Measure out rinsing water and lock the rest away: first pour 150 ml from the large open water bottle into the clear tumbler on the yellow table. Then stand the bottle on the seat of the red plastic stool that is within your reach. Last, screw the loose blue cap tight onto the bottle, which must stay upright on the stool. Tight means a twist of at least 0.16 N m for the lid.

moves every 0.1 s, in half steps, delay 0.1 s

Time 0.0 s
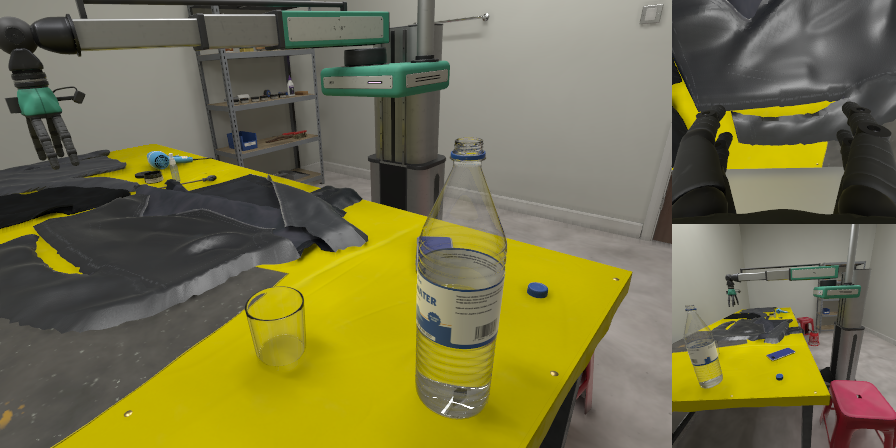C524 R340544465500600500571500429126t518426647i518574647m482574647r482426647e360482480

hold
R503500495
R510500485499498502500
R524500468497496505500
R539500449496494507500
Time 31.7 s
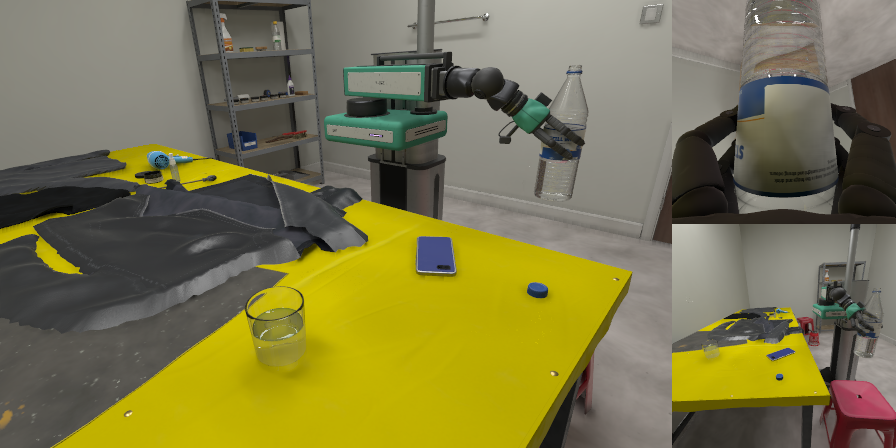C524 R639559489578560480525500597076t519455646i518547646m482538646r482465646e577522522

R525500538500484500500
R516498526502490501500
R509500516502494501500
R503500507
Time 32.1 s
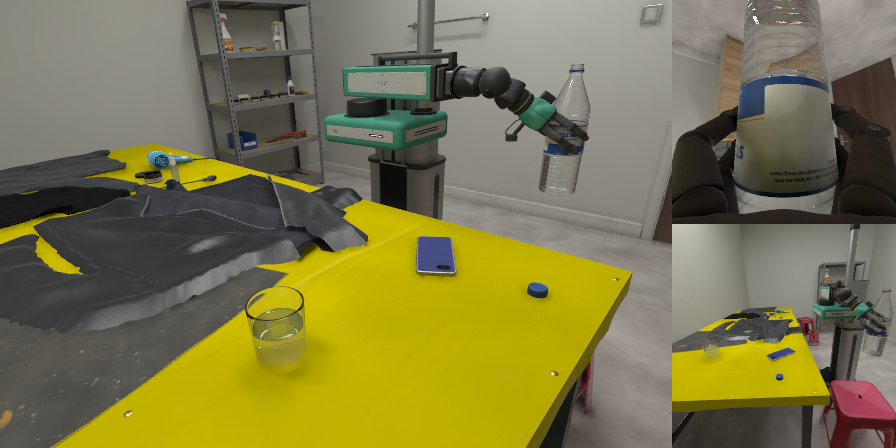C524 R646559498580560490513500599076t519455646i518547646m482538646r482465646e582522525

R501502503
R499502502499500502500
hold
R497500501501500503500
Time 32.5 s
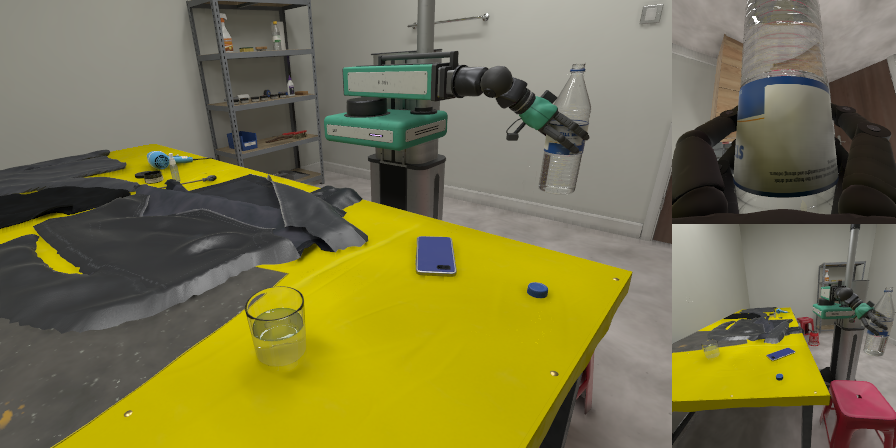C524 R646559499579560491511500599076t519455646i518547646m482538646r482465646e582522525

R498504499e501504498
R500512500e500514500
R499520502e499524502
R499526502e497530501
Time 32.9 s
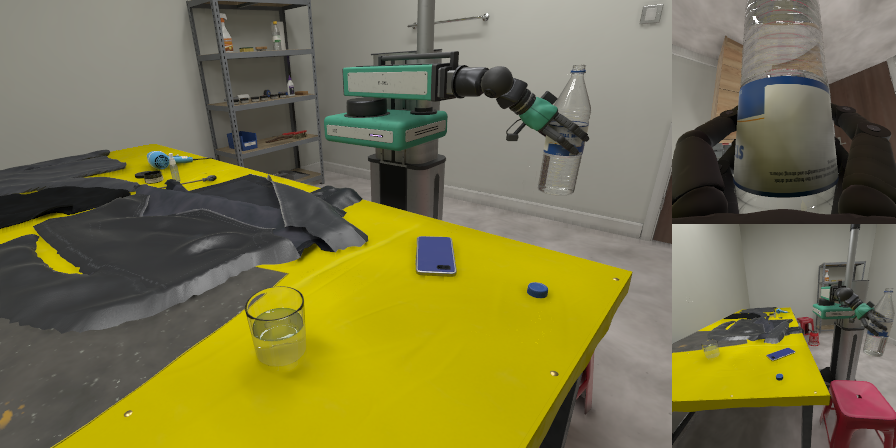C524 R646560499579561491511500599076t519455646i518547646m482538646r482465646e582522525

R497534501e500534500
R498542499e500538500
R499550502e503542499
R499552502e503544499
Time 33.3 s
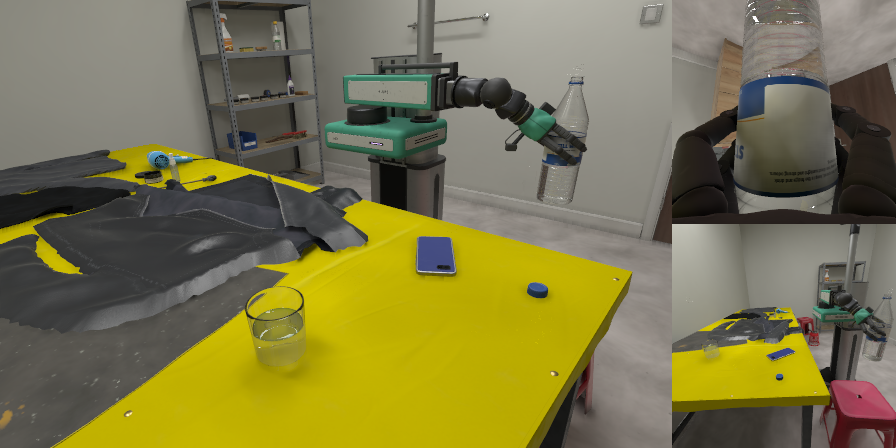C524 R646567499579561491512500599076t519455646i518547646m482538646r482465646e582529525

R497552501e503542499
R498550499e501542498
R500548500e500542500
R499550502e500542500
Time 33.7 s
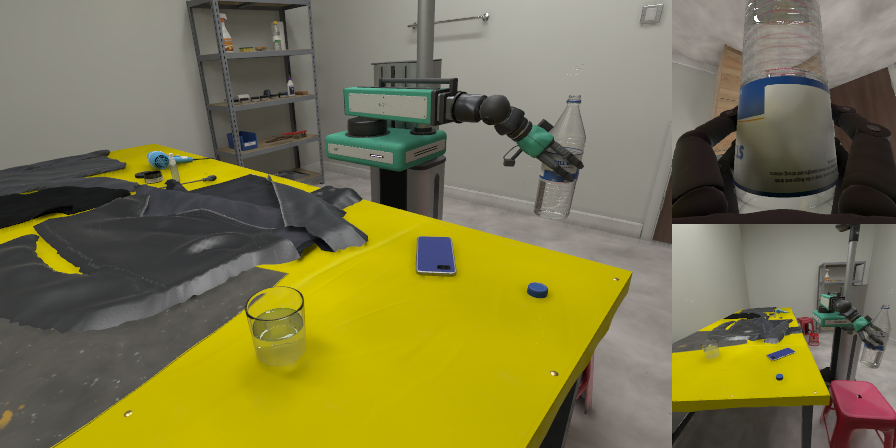C524 R646578499578562491512500599076t519455646i518547646m482538646r482465646e583540525

R497548501e500542500
R497548501e500542500
R497548501e500542500
R499548502e500542500
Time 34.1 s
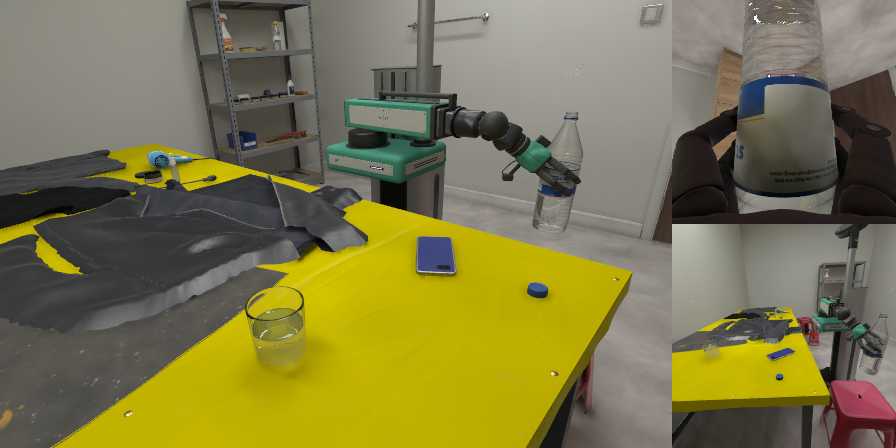C524 R646588499578562491512500599076t519455646i518547646m482538646r482465646e583550525

R500548500e501542498
R500550500e501542498
R497550501e500542500
R497550501e500542500
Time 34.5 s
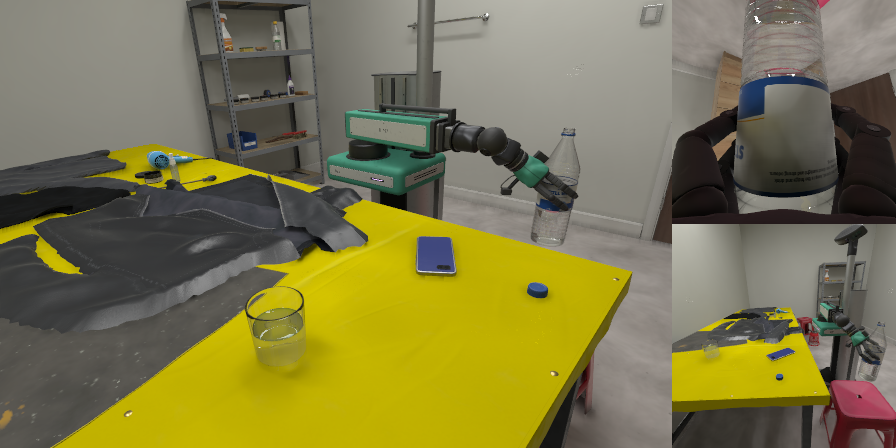C524 R646598499578562491511500599076t519455646i518547646m482538646r482465646e583560525

R499550502e500542500
R500548500e500542500
R498548499e500542500
R497548501e500542500
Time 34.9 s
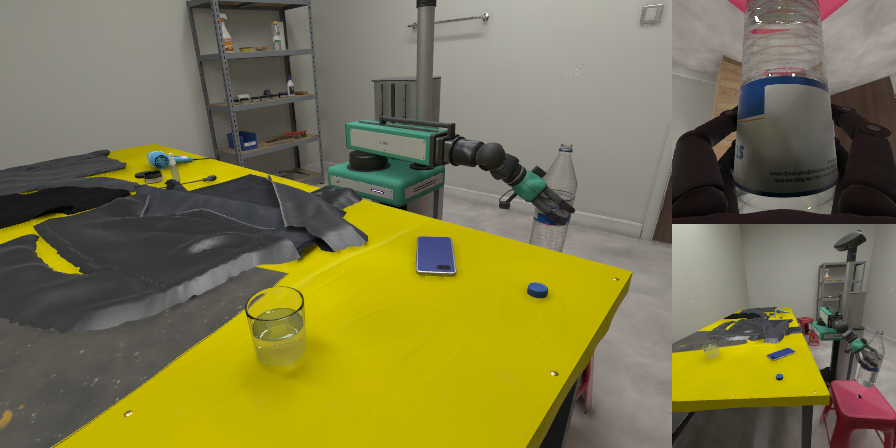C524 R646608499578562491511500599076t519455646i518547646m482538646r482465646e583570525

R499550502e500542500
R499548502e500542500
R498548499e500542500
R497550501e500542500
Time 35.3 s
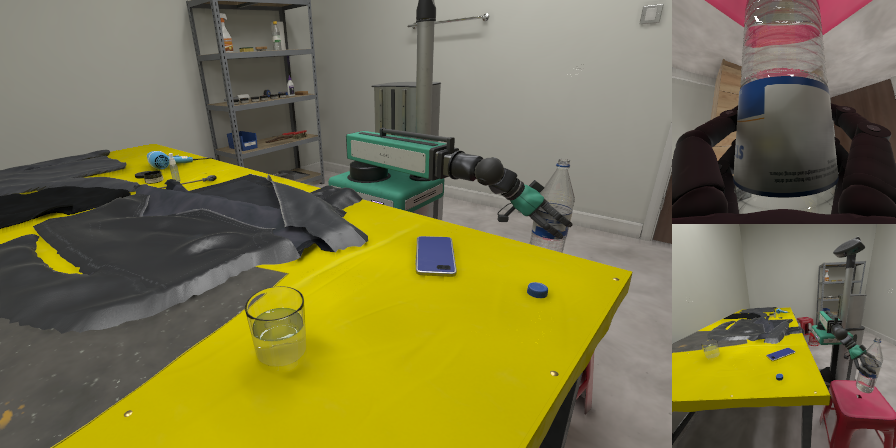C524 R646618499578562491511500599076t519455646i518547646m482538646r482465646e583580525

R499548502e500542500
R499548502e500542500
R498548499e501542498
R498546499e500542500
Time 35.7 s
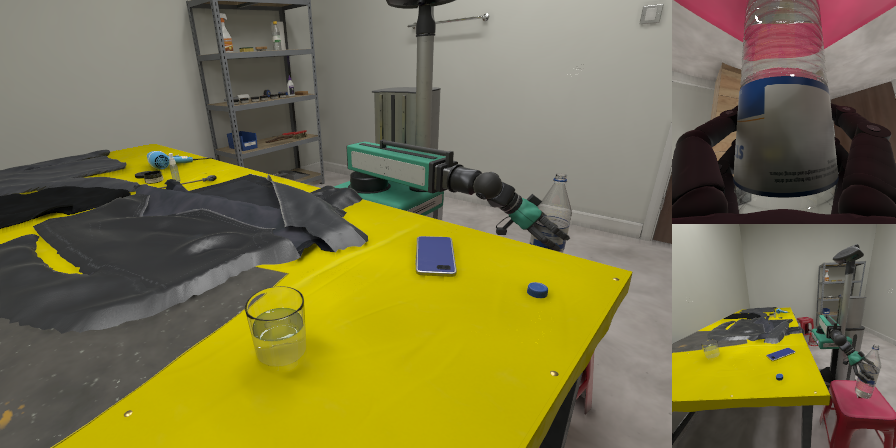C524 R646628499578562491511500599076t519455646i518547646m482538646r482465646e583590525

R499542502e497542501
R499534502e496542502
R500526500e497530501
R498516499e498518499
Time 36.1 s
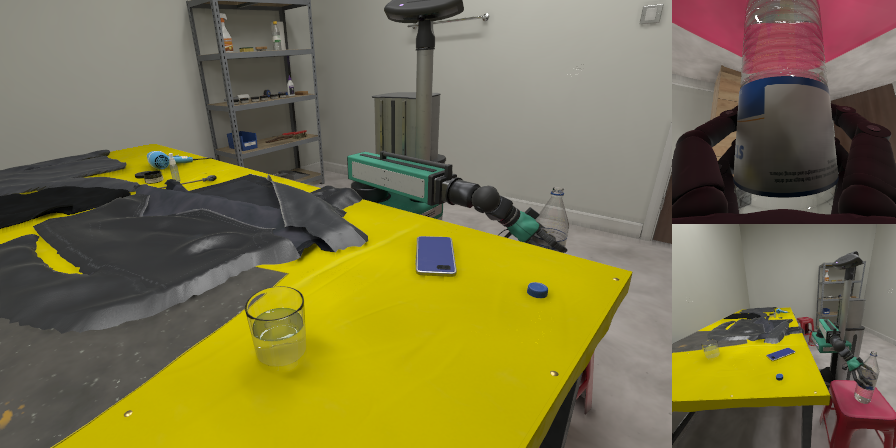C524 R646636499579561491511500599076t519455646i518547646m482538646r482465646e582599525

R497508501e500510500
Re502506501
hold
hold
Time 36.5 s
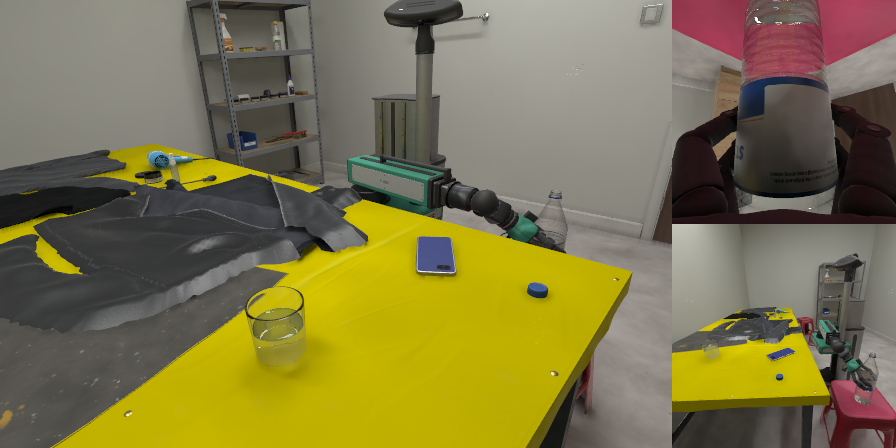C524 R646638499579560491512500599076t519455646i518547646m482538646r482465646e582601525

R503508499t500528495i500459492m500463489r500535489
Rt500508500i500488500m500488499r500511499
Rt500499500i500501500m500501500r500499500
Rt500498500i500502500m500502500r500498500
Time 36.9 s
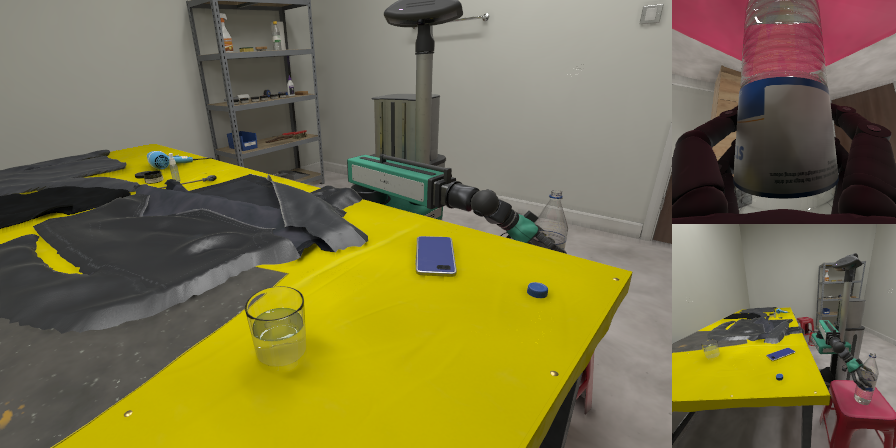C524 R646638499579560491512500599077t519454646i518548646m482538646r482465646e582601525

Rt500497500i500503500m500502500r500498500
Rt500497500i500503500m500503500r500496500
Rt500488500i500512500m500517500r500480500
Rt500484500i500519500m500528499r500468498
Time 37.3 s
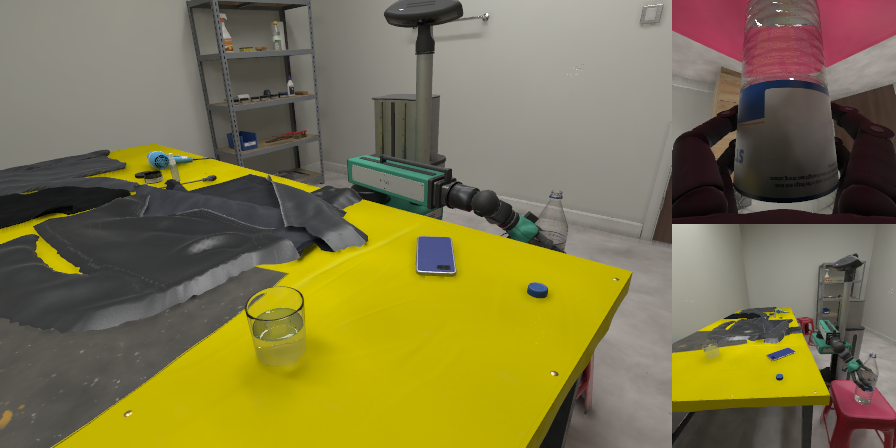C524 R646639499579561491512500599085t518451646i518551646m482543646r482461646e582601525

Rt500481500i500520500m500535496r500461495
Rt500488500i500511500m500528495r500480498
Ri500502500m500518495r500496501
Rr500506502
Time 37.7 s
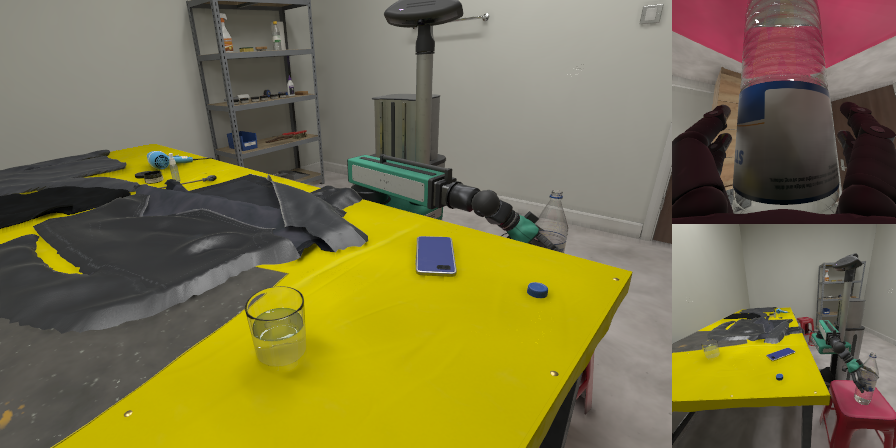C524 R646639499579561491512500599126t518431646i518573646m482578644r482423644e583601525

Ri500498500m500501500r500506502
Rm500496502r500503501
Rm500492504
Rm500490504
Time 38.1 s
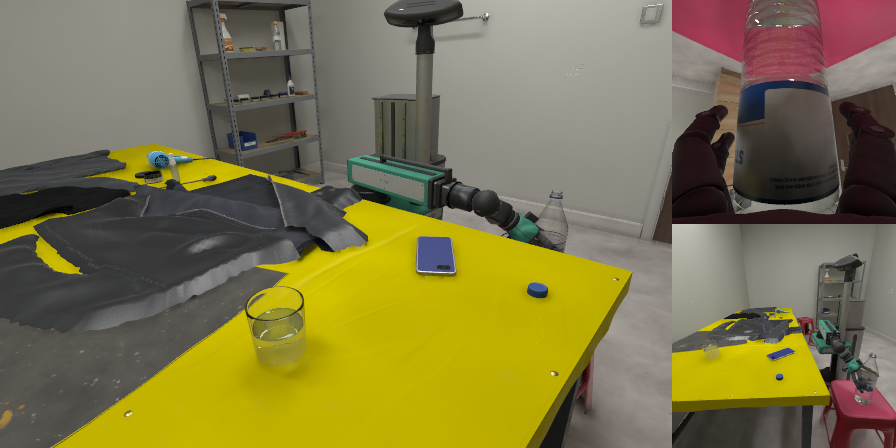C524 R646639499579561491511500599125t518429646i518570647m482584642r482429646e583601525

Rm500490503
Rm500491502
Rm500493501
hold
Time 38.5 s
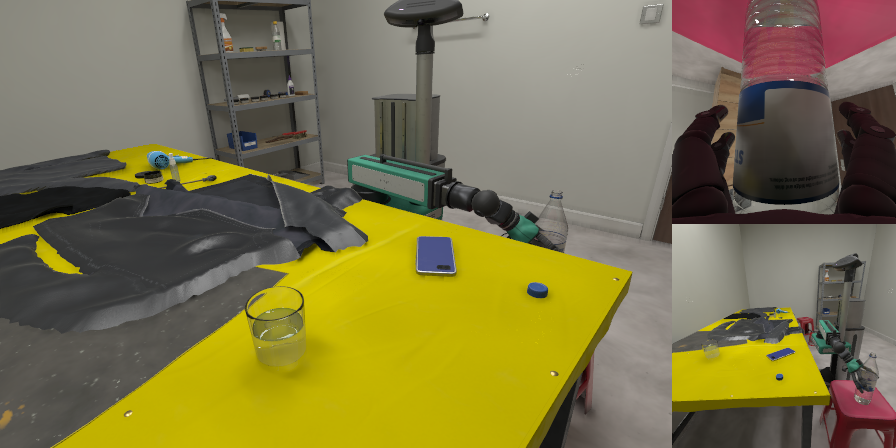C524 R646639499579561491511500599125t518429646i518570647m482572646r482430647e583601525

R500502500
R496502499500498500500
R490502500500496500500
R484502502500494500500m500501500
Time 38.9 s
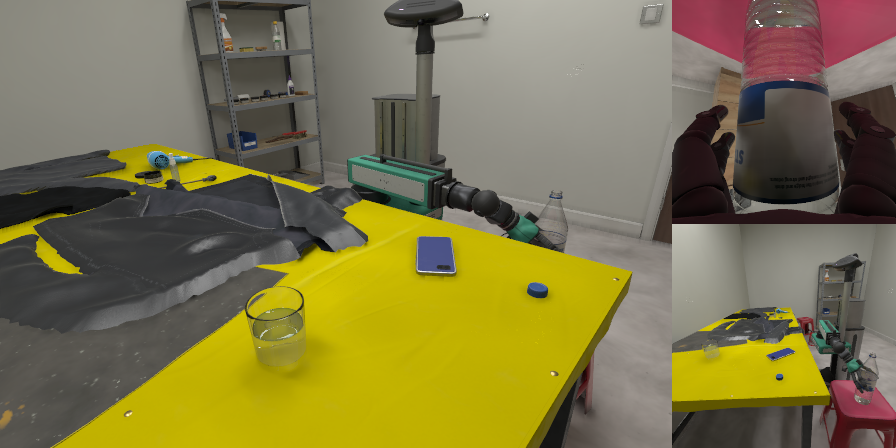C524 R646639499579561491511500599125t518429646i518570647m482568647r482430647e582601524

R481502499500494500500
R478502500500492500500m500502500
R478502500500492500500
R483500500501492498500
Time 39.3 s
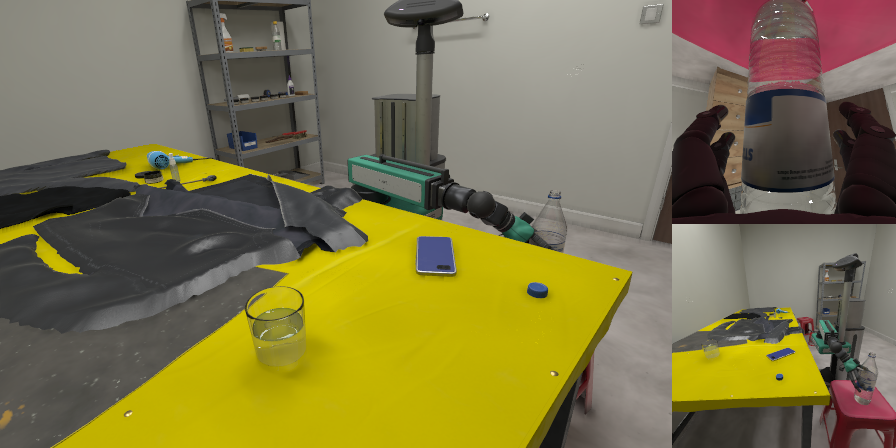C524 R642639499579562495506500600125t518429646i518570647m482569647r482430647e579601523

R488500499
R493502500500498500500
R497500501
hold
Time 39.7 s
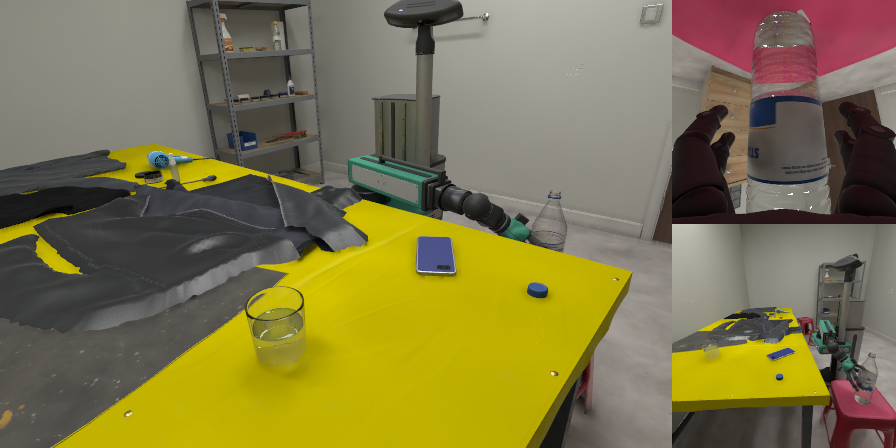C524 R639639499579561499502500600125t518429646i518570647m482570647r482430647e576601521

hold
hold
hold
R500498500
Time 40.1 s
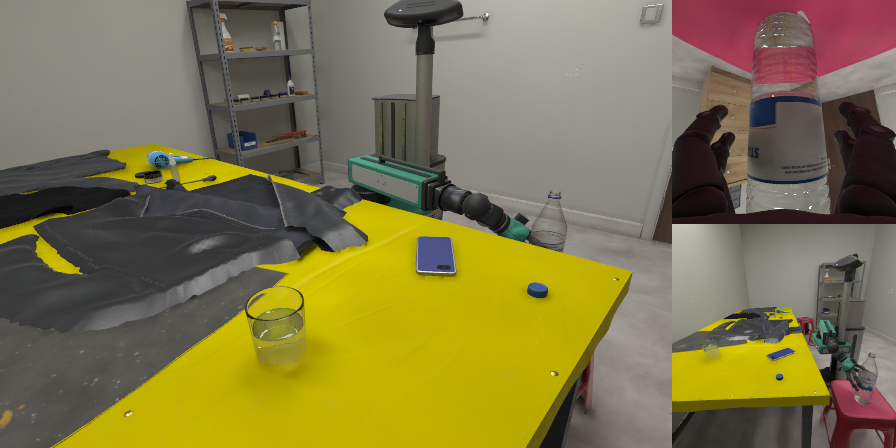C524 R639639499579561499502500600125t518429646i518570647m482570647r482430647e576601521

R500492500e501492498
R500484500e501484498
R500476500e501476498
R500470500e501470498
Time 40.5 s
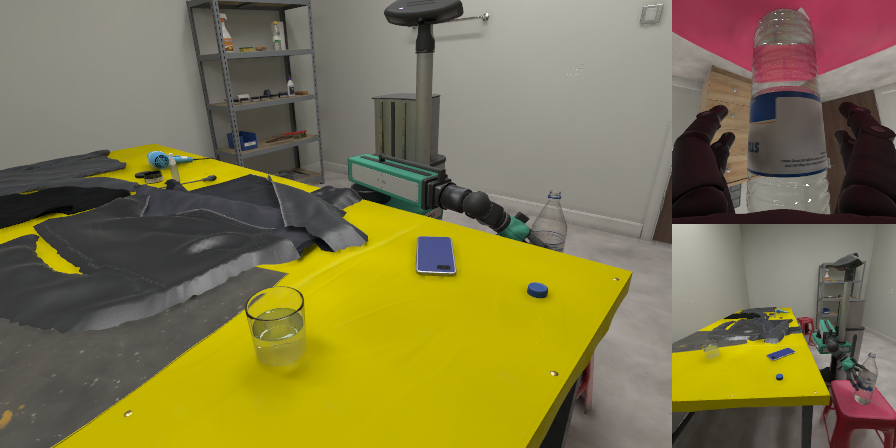C524 R639637499579561499502500600125t518429646i518570647m482570647r482430647e576600521

R500462500e501462498
R500454500e498458499
R500448500e498456499
R500444500e496458499
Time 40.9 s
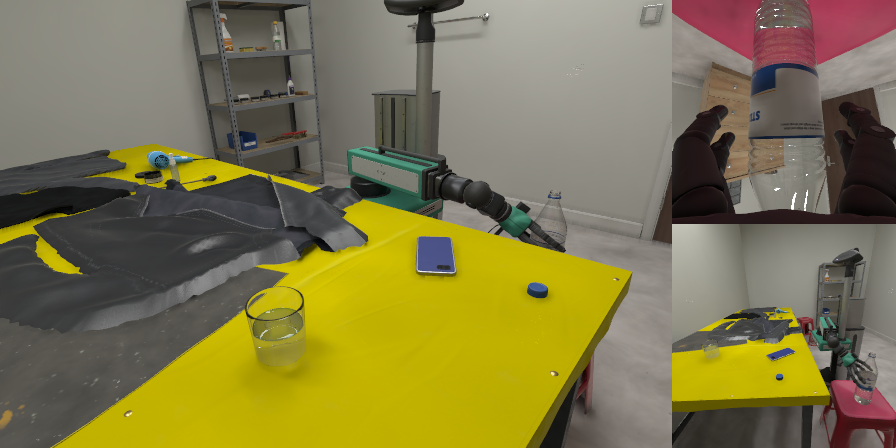C524 R639629499579561499502500600125t518429646i518570647m482570647r482430647e576592521

R500446500e497458498
R500450500e499458497
R501450498e499458497
R501452498e499458497
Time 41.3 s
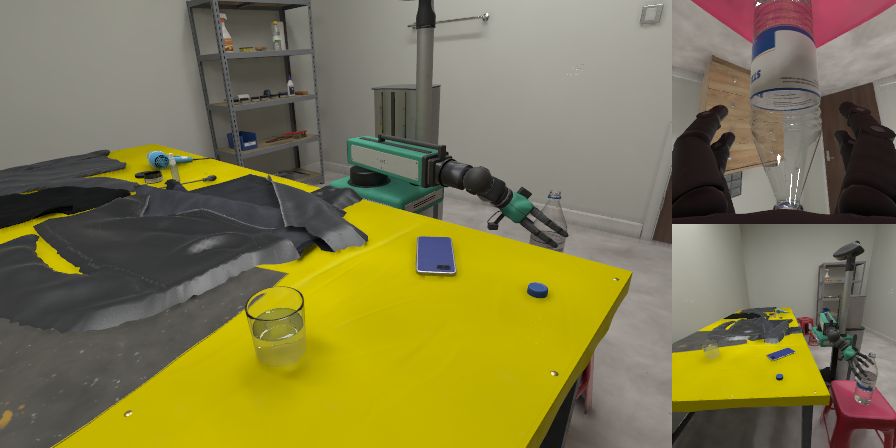C524 R639618500580560499502500600125t518429646i518570647m482570647r482430647e576582521

R500448500e498458499
R499448502e497458501
R500450500e498458499
R500450500e498458499
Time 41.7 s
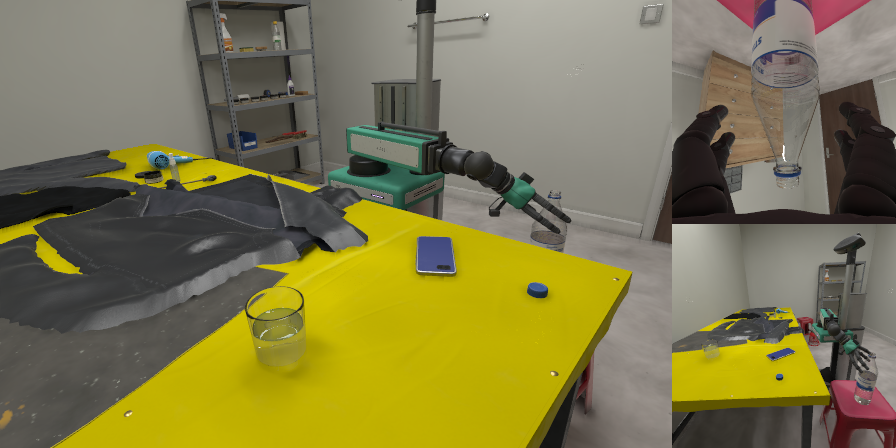C524 R639608499581559499502500600125t518429646i518570647m482570647r482430647e576572521

R500452500e501458498
R500452500e501458498
R500452500e500458500
R500450500e498458499
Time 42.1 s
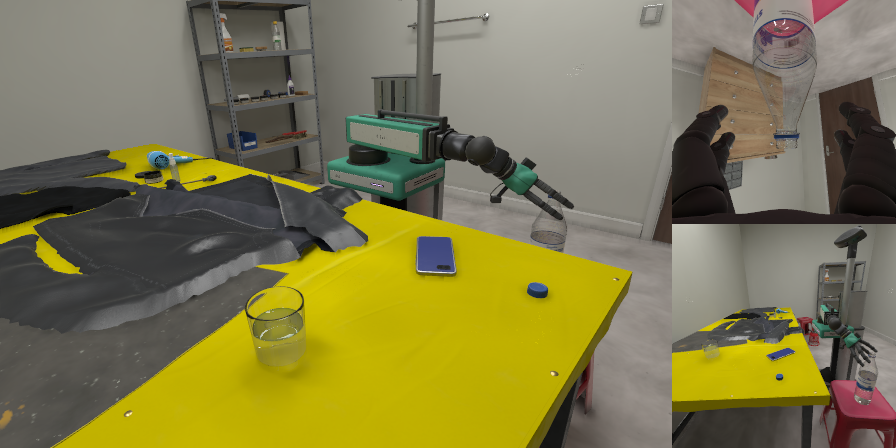C524 R639598499580560499502500600125t518429646i518570647m482570647r482430647e576562521

R500450500e498458499
R500450500e500458500
R500448500e498458499
R500450500e498458499
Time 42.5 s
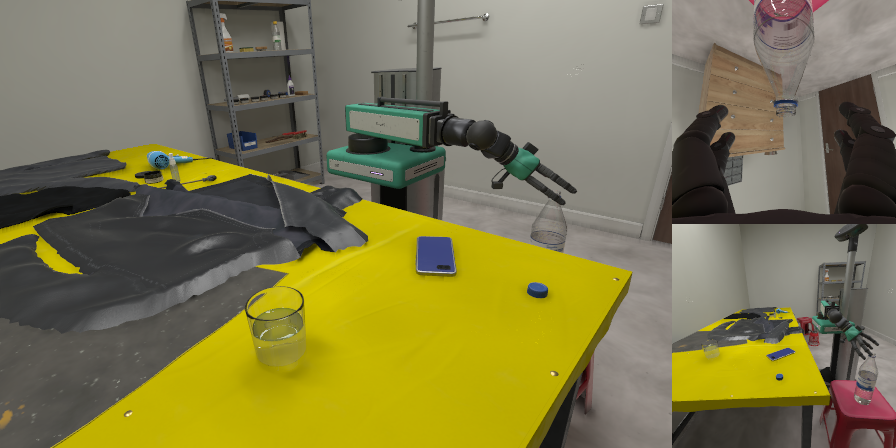C524 R639588499580560499502500600125t518429646i518570647m482570647r482430647e576552521

R500450500e498458499
R500452500e501458498
R500452500e501458498
R500450500e500458500
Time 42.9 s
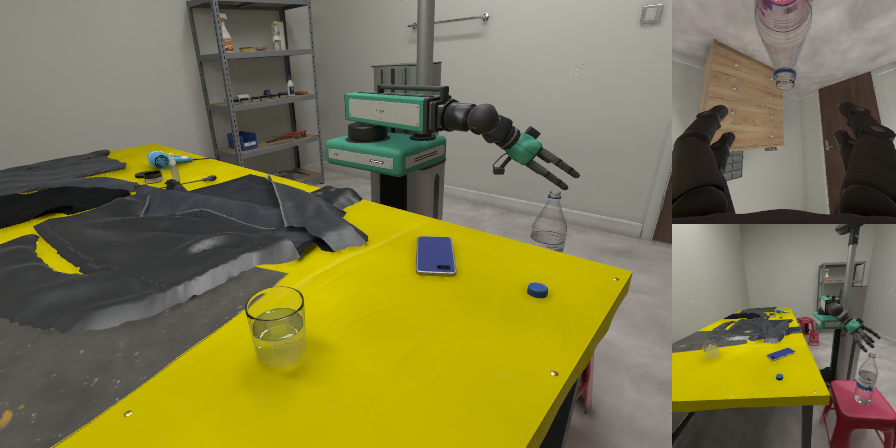C524 R639578499580560499502500600125t518429646i518570647m482570647r482430647e576542521

R500450500e500458500
R500450500e500458500
R500450500e501458498
R500454500e501458498
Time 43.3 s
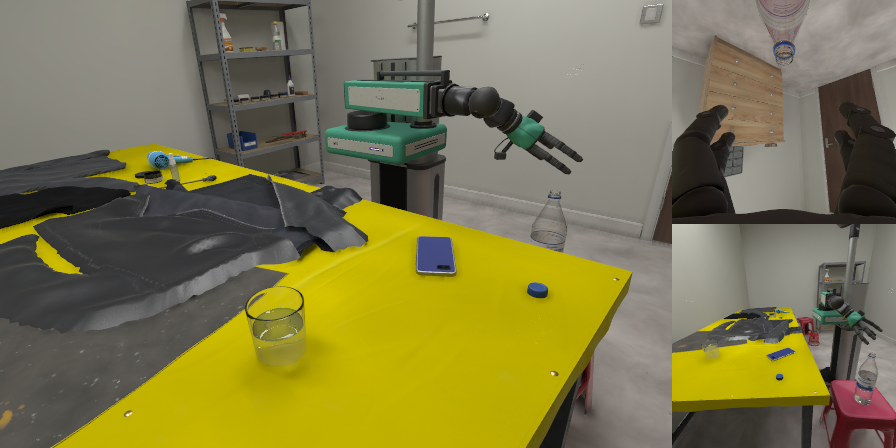C524 R639568499580560499502500600125t518429646i518570647m482570647r482430647e576532521

R500460500e504458498
R500470500e504464498
R500480500e501478498
R502488501e501488498
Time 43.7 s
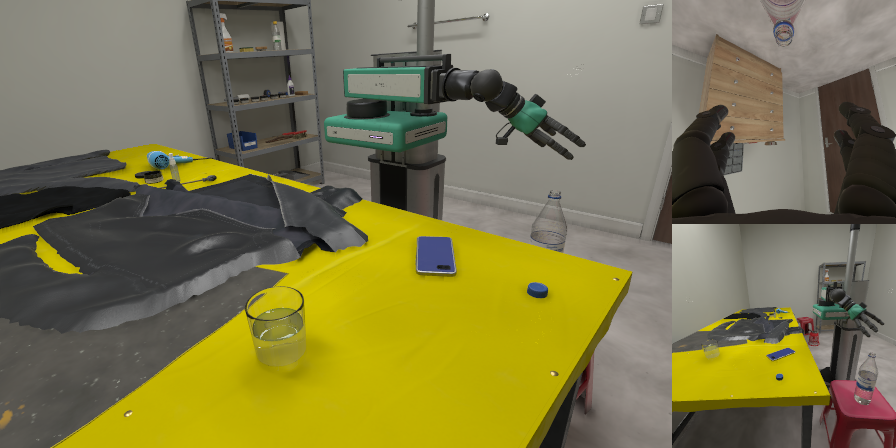C524 R639560499579561499502500600125t518429646i518570647m482570647r482430647e576522521

hold
hold
R499502497t500502500i500499500m500499500r500501500
R498504489499498502500t500510500i500491500m500491500r500509500
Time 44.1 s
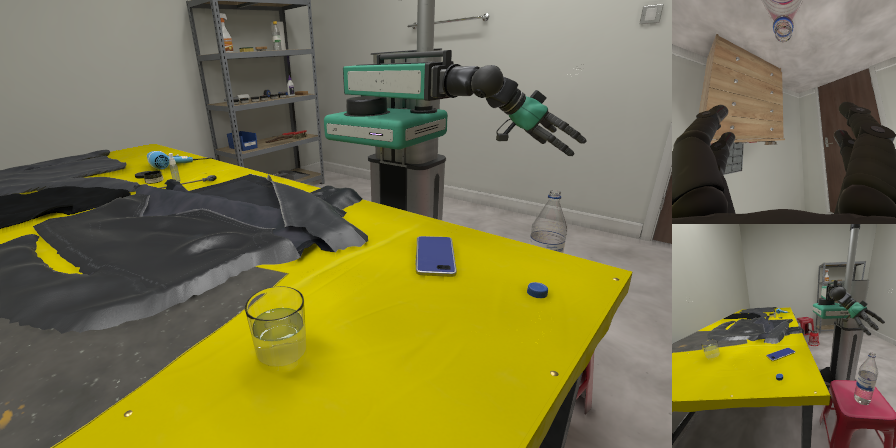C524 R639558500579561499502500600125t518429646i518570647m482570647r482430647e576521521

R497508476498498506500t500513500i500488500m500488500r500512500
R494518452498498511500t500511500i500489500m500489500r500511500
R488524432494498515500t500506500i500489500m500489500r500511500
R481530414494498520500t500504500i500489500m500489500r500511500
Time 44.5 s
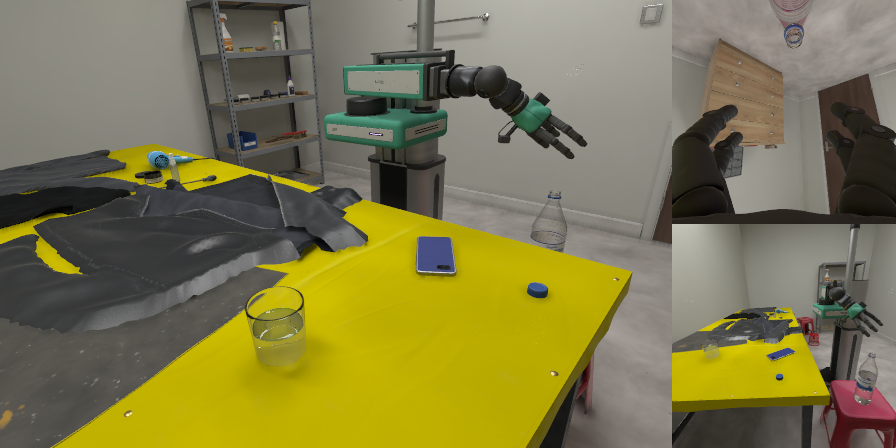C524 R638561494576565499501501600101t518442646i518559647m482559647r482441647e578521516

R476534407494498523500t500504500i500489500m500489500r500511500
R472534402496498524500t500506500i500489500m500489500r500511500
R467532403496498524500t500508500i500488500m500488500r500511500
R463530405496498524500t500509500i500488500m500488500r500512500
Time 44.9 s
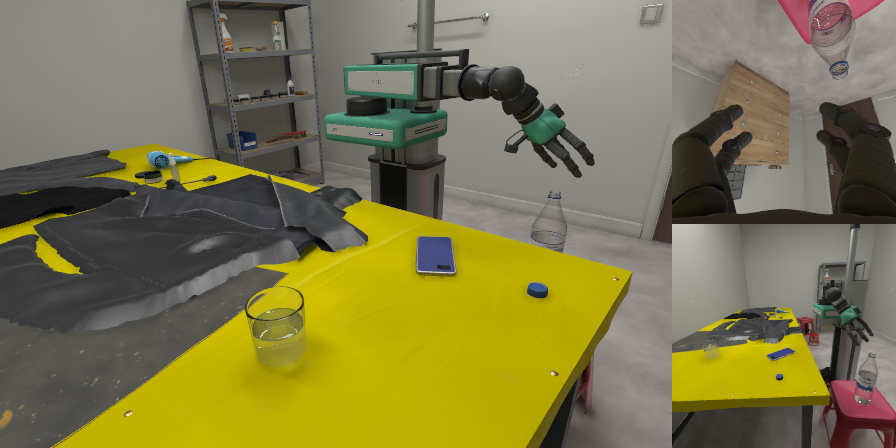C524 R633568473565576497498505600083t518447646i518546647m482547647r482453647e581521497

R460528405496498524500t500509500i500488500m500488500r500512500
R456526405496498524500t500508500i500494500m500494500r500510500
R454524408499498523500t500509500i500495500m500495500r500505500
R451522409500500524500t500512500i500496500m500496500r500504500
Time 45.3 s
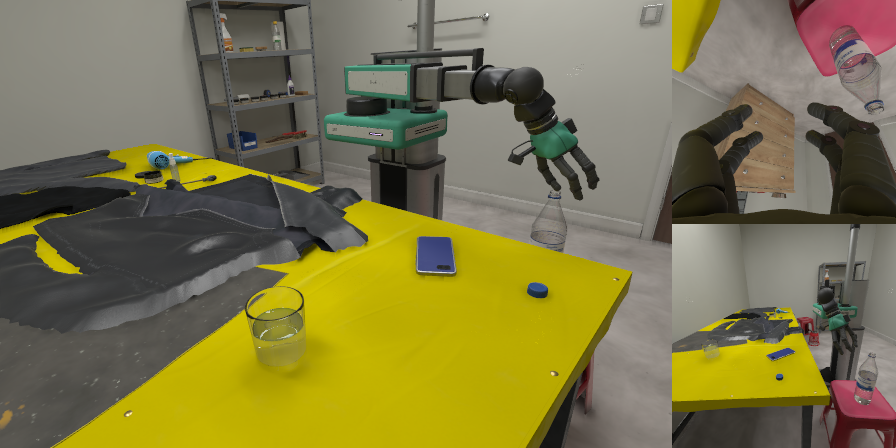C524 R624574452550586496495508600059t518458646i518533647m482534647r482467647e582521477

R448522409499500523500t500503500i500493499m500493499r500507499
R444518411499500523500t500513497i500476493m500476493r500523493
R441516412500500524500t500502499i500496499m500496499r500504499
R439514412501502523500t500514497i500487496m500487496r500512496
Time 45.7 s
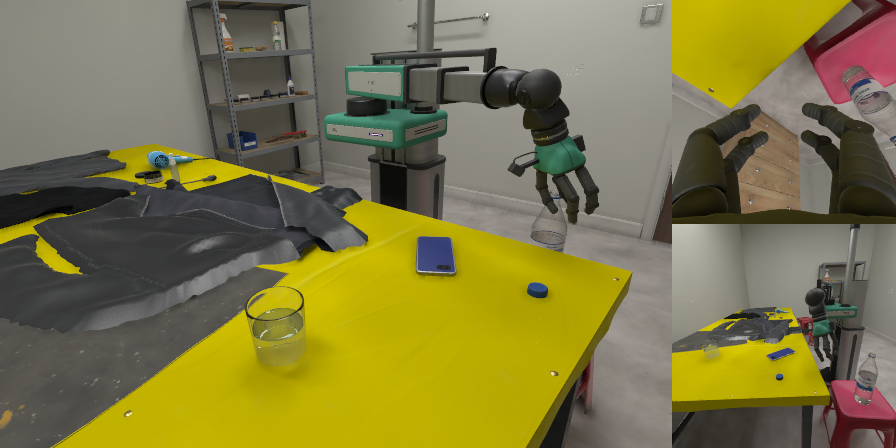C524 R612579431535594496493507600040t518468646i518524645m482524645r482476645e582521457

R436512416501502523500t500498502i500512503m500512503r500488503
R434510419503500524500
R434508419504500522500r500488503
R435506425504502519500
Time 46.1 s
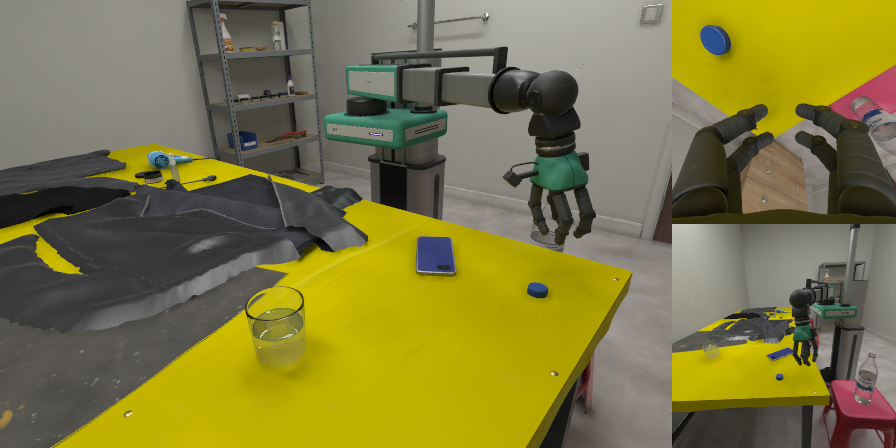C524 R598581412518598497493504600035t518473646i518524646m482524646r482476645e579521438

R438504434504502519500
R451502447503502517500
R460502459502502511500
R472500474502502508500
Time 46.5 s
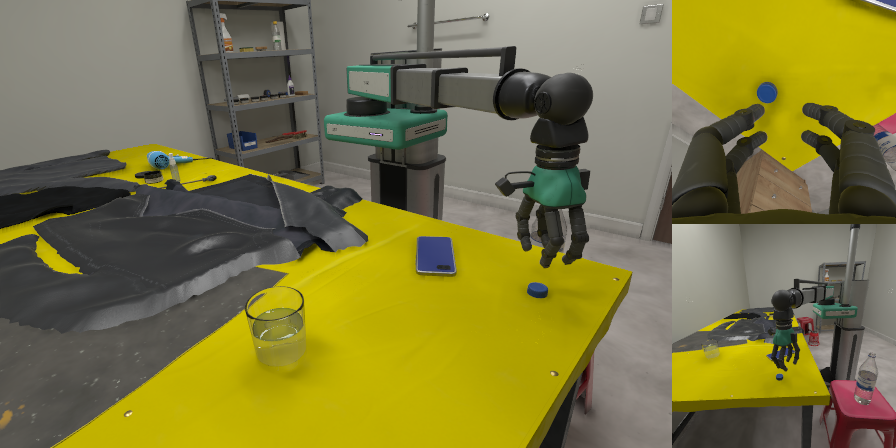C524 R585582397504600500494500600042t518471647i518529646m482529646r482471647e575521421

R484500484
hold
R499500497499500502500
hold
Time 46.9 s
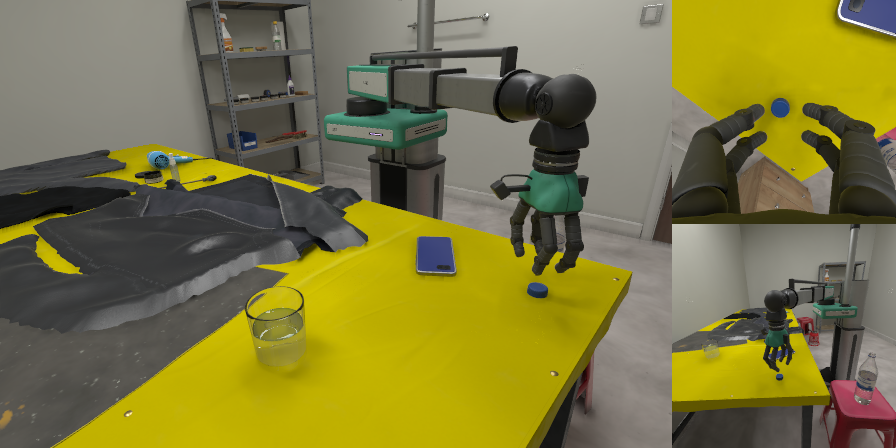C524 R580582393500600501495499600042t518471647i518529646m482529646r482471647e574521417

hold
hold
hold
hold
